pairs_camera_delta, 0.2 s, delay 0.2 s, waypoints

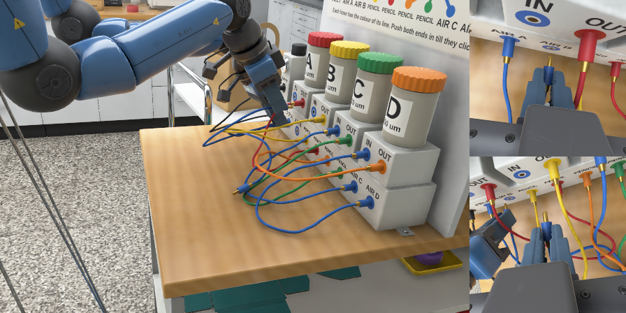R 88 -109 799, 44 63 64, 22 62 -76, 11. L 107 -86 939, 51 77 39, 27 29 -92, 11. Base. Camera 415, 5 -89 -46

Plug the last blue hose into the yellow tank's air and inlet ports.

R: position x=+8 y=-4 z=+9 rotation rx=+0.4 ry=-2.1 rz=-1.1 grip=-11 | L: position x=+3 y=+16 z=+6 rotation rx=+0.0 ry=-0.4 rz=-0.4 grip=-11 | base forward=+0 left=+0 turn_left=+0.0
